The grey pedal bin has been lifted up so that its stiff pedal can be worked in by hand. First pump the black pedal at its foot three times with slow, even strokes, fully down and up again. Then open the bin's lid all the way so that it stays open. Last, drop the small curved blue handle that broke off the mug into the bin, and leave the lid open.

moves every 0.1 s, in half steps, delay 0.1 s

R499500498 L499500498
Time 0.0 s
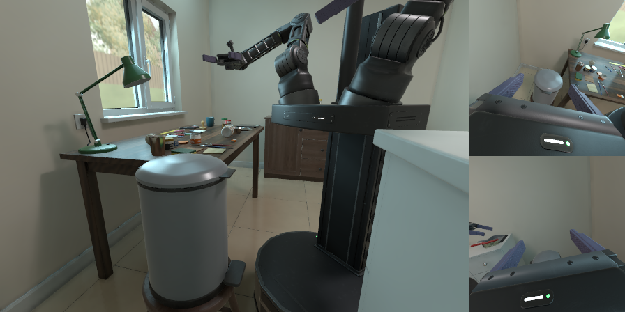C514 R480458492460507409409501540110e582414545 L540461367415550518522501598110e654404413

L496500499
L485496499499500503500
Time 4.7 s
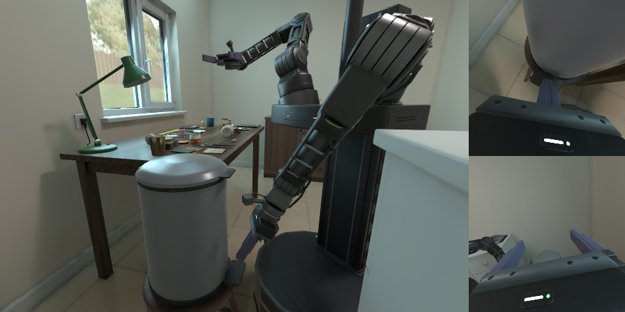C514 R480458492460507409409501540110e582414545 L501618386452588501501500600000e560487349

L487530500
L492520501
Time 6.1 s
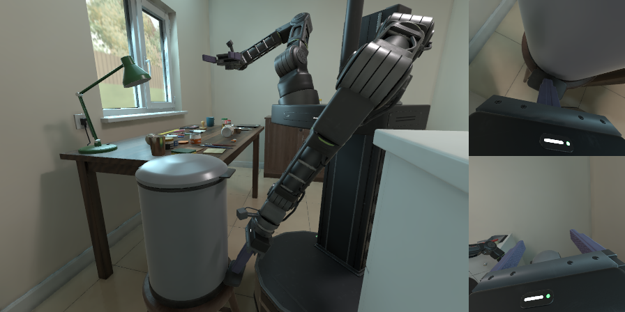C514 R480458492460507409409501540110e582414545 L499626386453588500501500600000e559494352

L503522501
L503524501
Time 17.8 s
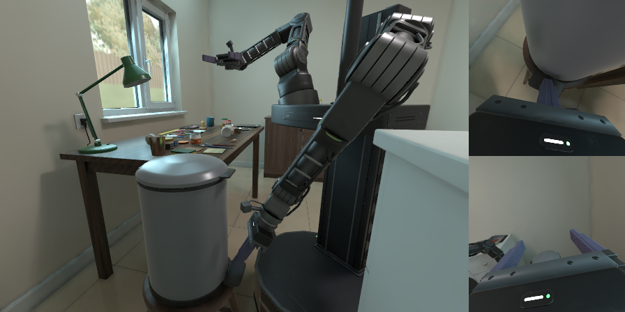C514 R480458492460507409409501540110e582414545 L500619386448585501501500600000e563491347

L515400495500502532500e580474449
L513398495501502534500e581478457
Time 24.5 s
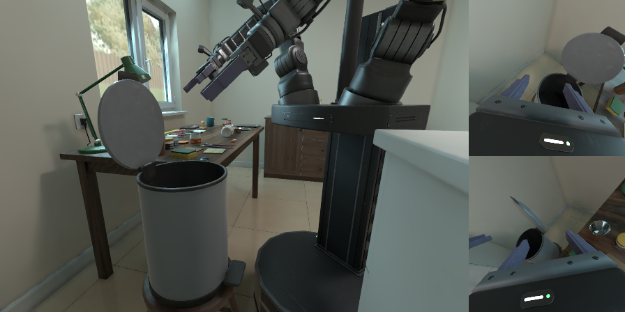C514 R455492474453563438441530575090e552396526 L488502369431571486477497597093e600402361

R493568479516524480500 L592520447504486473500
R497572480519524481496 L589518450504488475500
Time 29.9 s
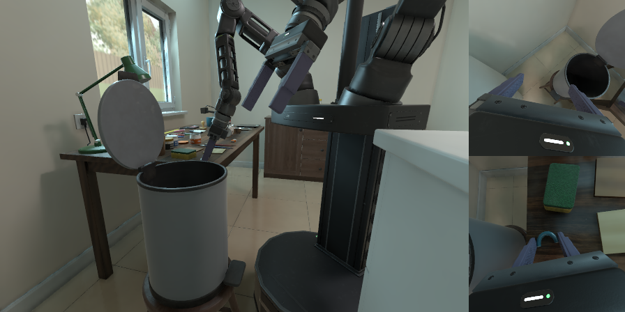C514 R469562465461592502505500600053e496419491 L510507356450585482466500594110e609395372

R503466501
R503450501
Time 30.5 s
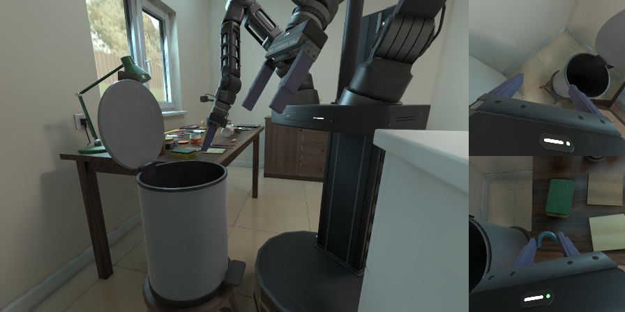C514 R469550465461592502505500600053e505409493 L511507356450585482466500594110e609395372

hold
R501476489498492501500
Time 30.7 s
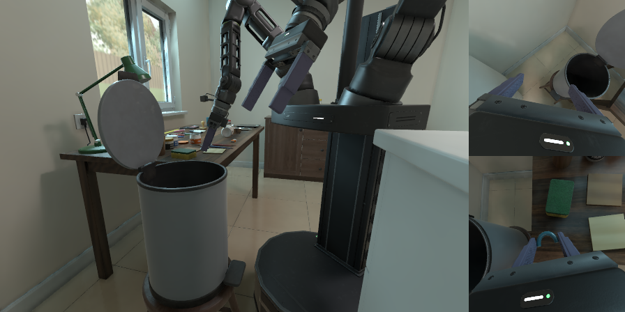C514 R469550465461592502505500600053e505409493 L510507356450585482466500594110e609395372

R502452474499486503500
R503444453501480502500
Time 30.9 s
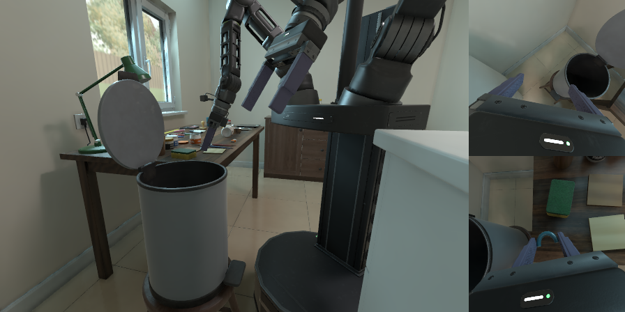C514 R468548464461592501503500600053e506407494 L510507356450585482466500594110e609395372

R502450432501474502500
R500466415499470503500
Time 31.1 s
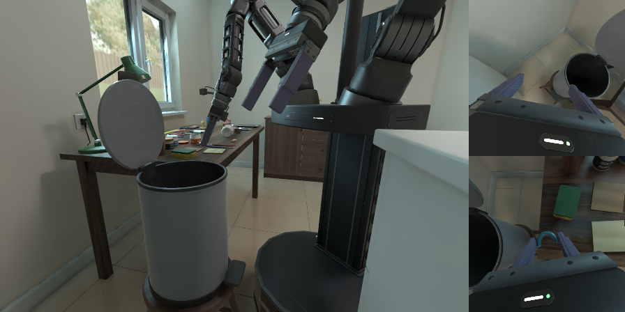C514 R468541457460592497493500600053e513402493 L510507356450585482466500594110e609395372

R502482406498468501500
R501492400498466501500
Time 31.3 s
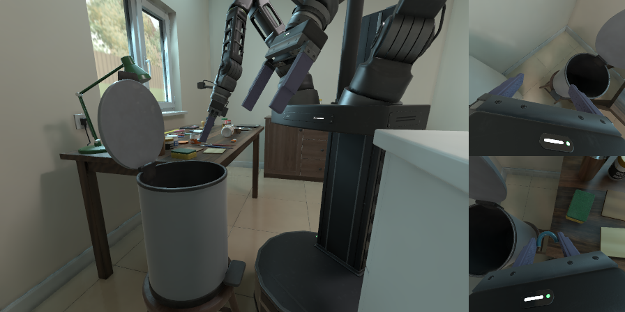C514 R468538450460591493484500599053e513402491 L510507356450585482466500594110e609395372

R501496398499468503500
R503498398499468503500
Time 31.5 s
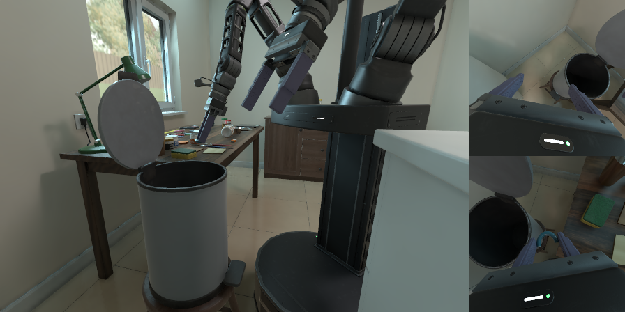C514 R468538436462591487469500595053e511404484 L510507356450585482466500594110e609395372

R503498399499468503500
R502502402497468503500
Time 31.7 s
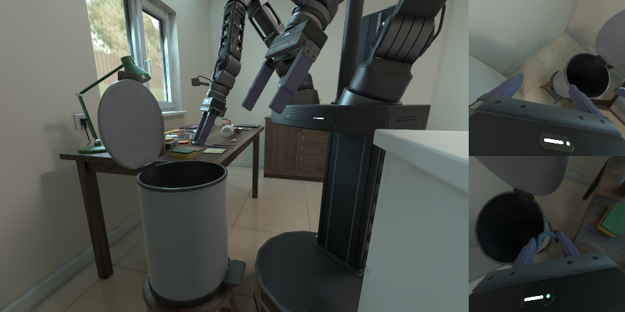C514 R468538425463591482457500590053e510406479 L510507356450585482466500594110e609395372

R503510404496466501500
R503532416498470501500
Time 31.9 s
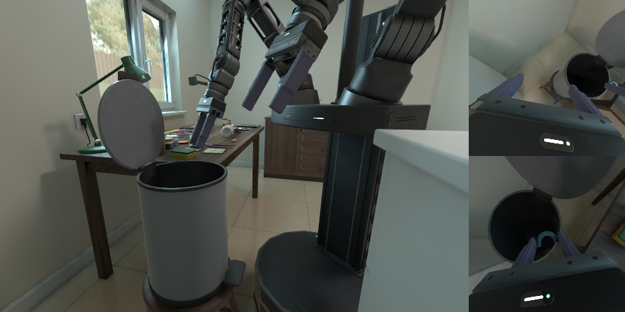C514 R468538416464591479449500586053e509407477 L510507356450585482466500594110e609395372

R502554432499474503500
R502574451499480503500
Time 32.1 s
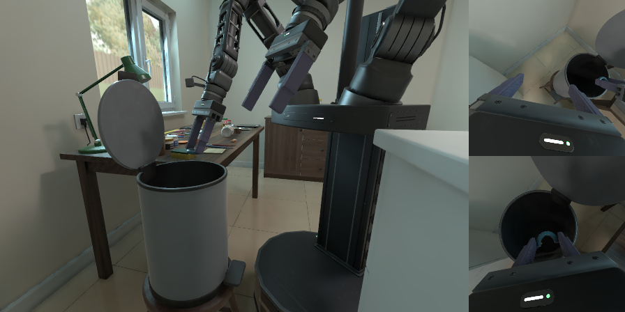C514 R468543405467591473437500578053e505414468 L510507356450585482466500594110e609395372

R502586470498484501500
R500578483496488501500
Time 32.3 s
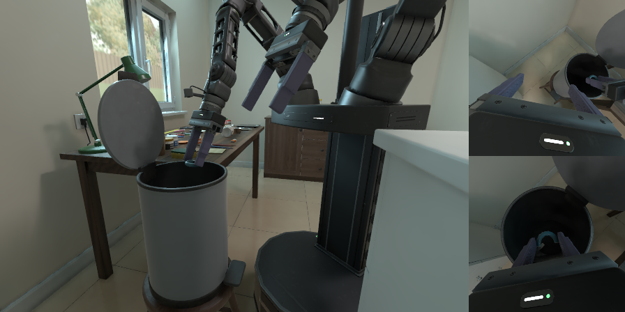C514 R468550401468590472433499574053e503418465 L510507356450585482466500594110e609395372

R501560491496492501500
R501532497498496501500
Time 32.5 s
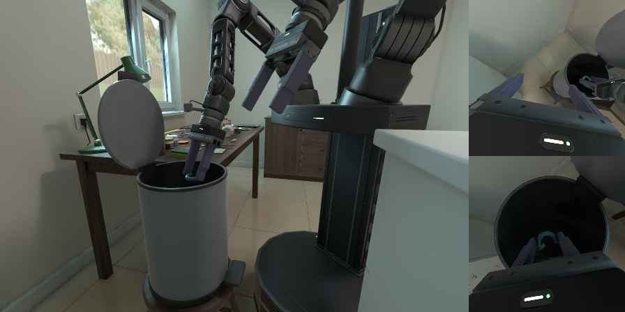C514 R468559398469590470429500571053e498425463 L510507356450585482466500594110e609395372

R501510502
R501500502
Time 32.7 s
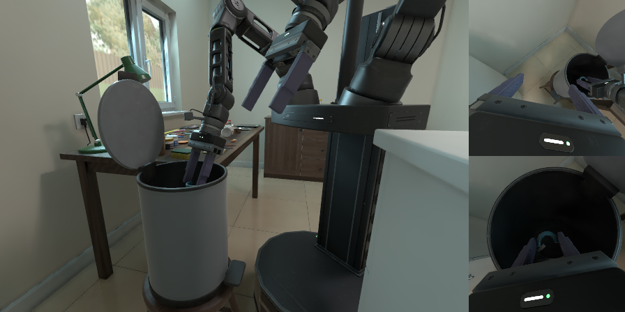C514 R468563397470590468428500569053e495430463 L510507356450585482466500594110e609395373

hold
R501498502500500500523
hold
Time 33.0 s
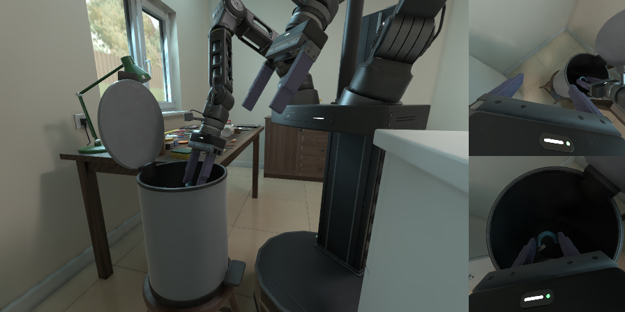C514 R468563398470590468428500569053e495430463 L510507356450585482466500594110e609395372

hold
hold
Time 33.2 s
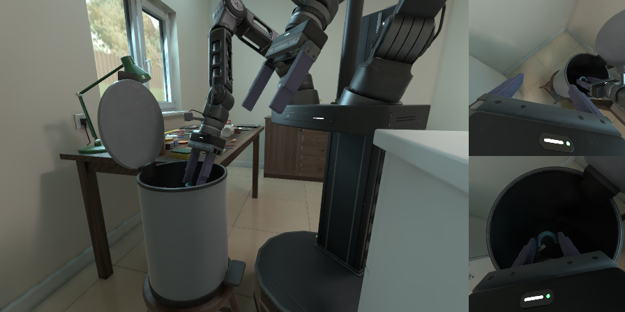C514 R468563398470590468428500569053e495430463 L510507356450585482466500594110e609395372

hold
hold
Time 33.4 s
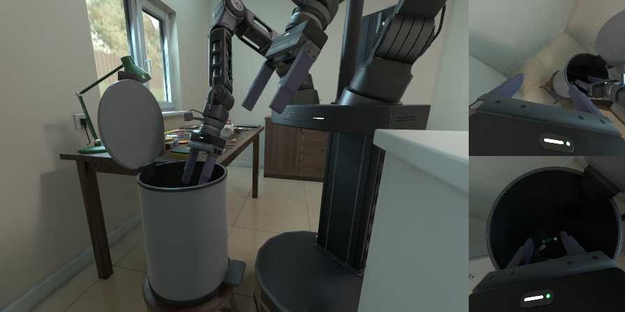C514 R468563398470590468428500569071e495430463 L510507356450585482466500594110e609395372

R503496501
R506478506
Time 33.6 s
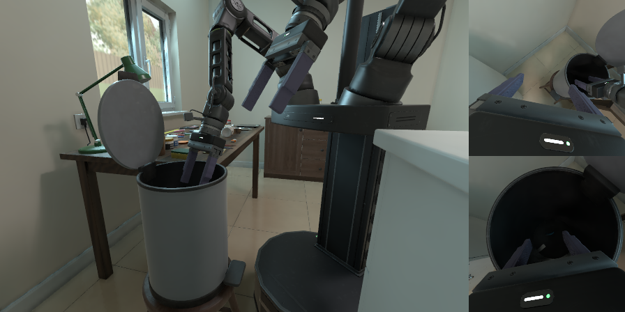C514 R468563398470590468428500569076e495430463 L510507356450585482466500594110e609395372

R508456512
R513434514
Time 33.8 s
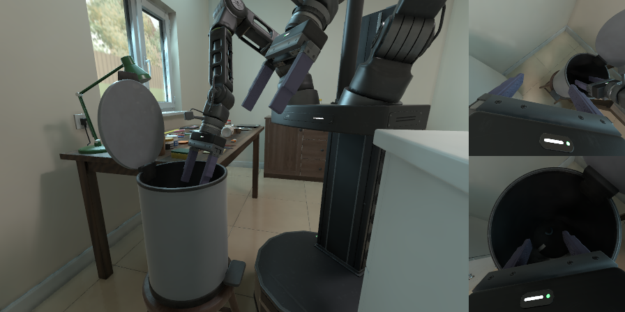C514 R469561398470590468428500569076e496428463 L510507356450585482466500594110e609395372

R517422519
R523418524e545430533
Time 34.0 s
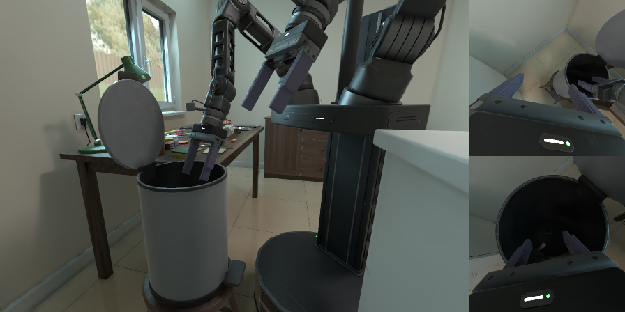C514 R470554399470590468428500569076e499421465 L510507356450585482466500594110e609395372

R528422531
R534430537
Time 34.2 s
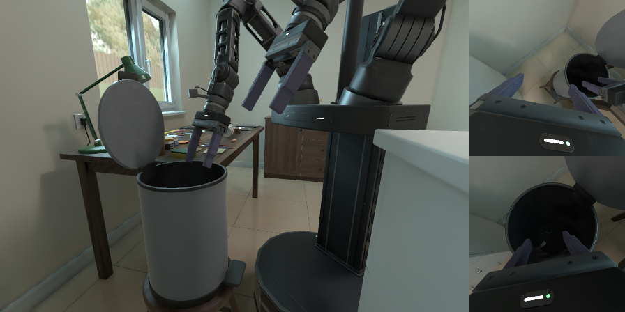C514 R472545402470590468428500569076e504414469 L510507356450585482466500594110e609395372

R540440543
R538452542
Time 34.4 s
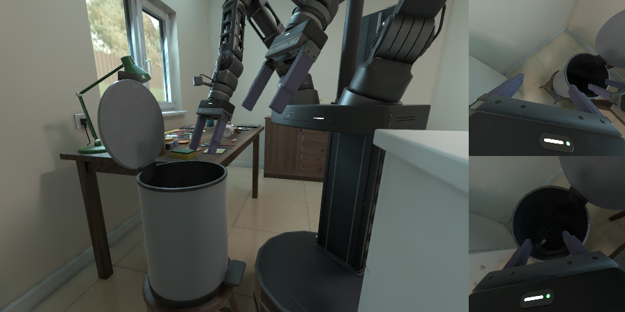C514 R476537405470590468428500569076e510407474 L510507356450585482466500594110e609395372

R531464534
R517482519
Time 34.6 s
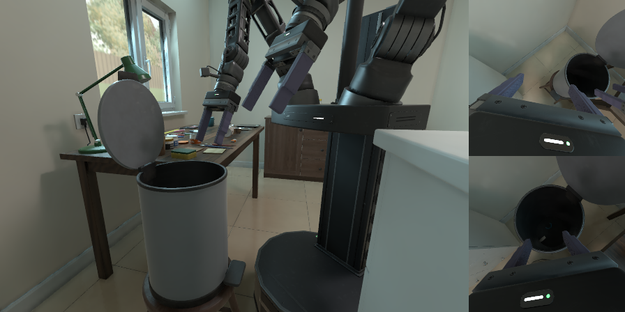C514 R481531411470590468428500569076e516400481 L510507356450585482466500594110e609395372

hold
hold
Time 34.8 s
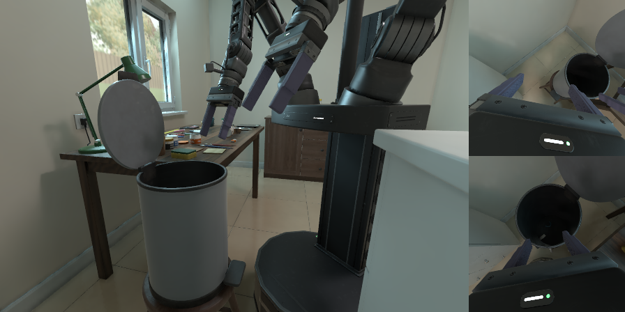C514 R482529412470590468428500569076e517400482 L510507356450585482466500594110e609395372

hold
hold
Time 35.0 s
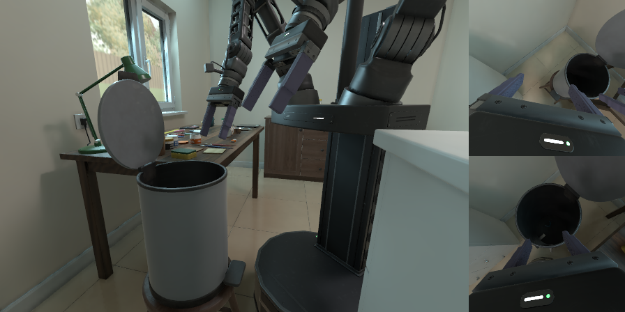C514 R482530412470590468428500569076e517400482 L510507356450585482466500594110e609395372

hold
hold
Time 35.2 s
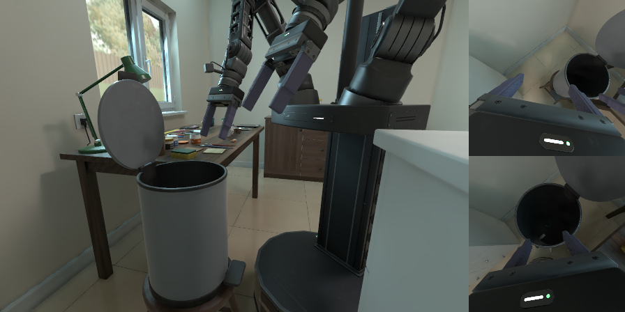C514 R482530412470590468428500569076e517400482 L510507356450585482466500594110e609395372

hold
hold
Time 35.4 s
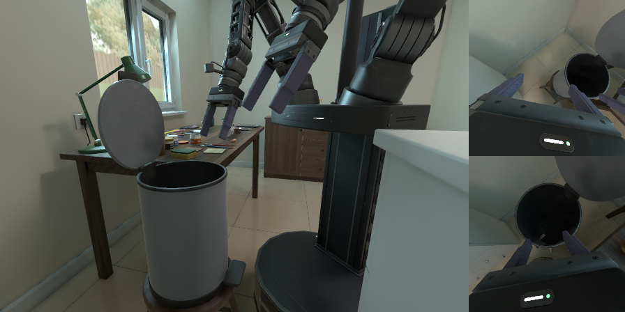C514 R482530412470590468428500569076e517400482 L510507356450585482466500594110e609395372

hold
hold
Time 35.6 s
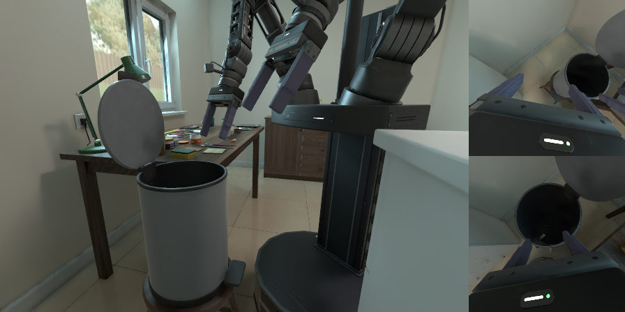C514 R482530412470590468428500569076e517400482 L510507356450585482466500594110e609395372

hold
hold
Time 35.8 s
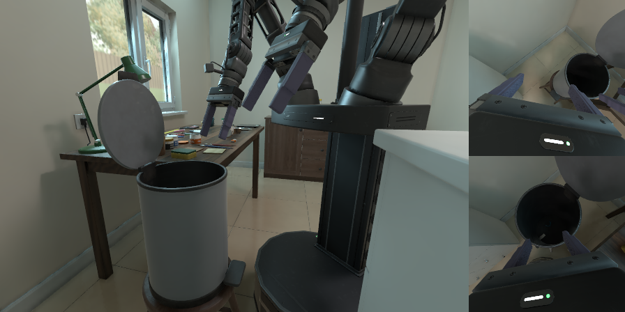C514 R482530412470590468428500569076e517400482 L510507356450585482466500594110e609395372

done
